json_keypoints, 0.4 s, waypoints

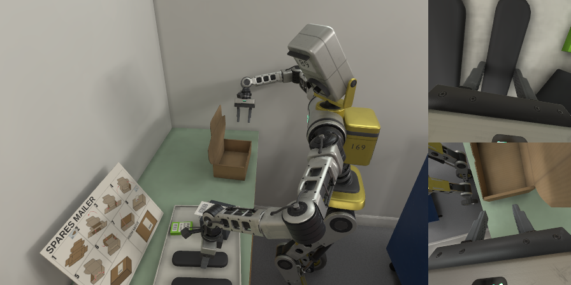R 438 -323 963, -3 44 -90, 100 6 0, 49. L 407 457 808, 21 5 -98, 24 -97 0, 55. Base. Camera 155 1002 1641, 28 -81 -52, -95 -30 -5
{"right": {"points": [441.6, -375.0, 1070.6, 403.7, -324.8, 962.7, 473.1, -320.5, 962.7]}, "left": {"points": [382.0, 450.6, 924.7, 416.3, 420.6, 807.5, 398.1, 493.7, 807.6]}, "base": [0.0, 0.0, 0.000]}

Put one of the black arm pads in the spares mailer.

{"left": {"points": [381.9, 450.7, 931.7, 415.0, 425.7, 814.5, 399.2, 488.8, 814.6]}}
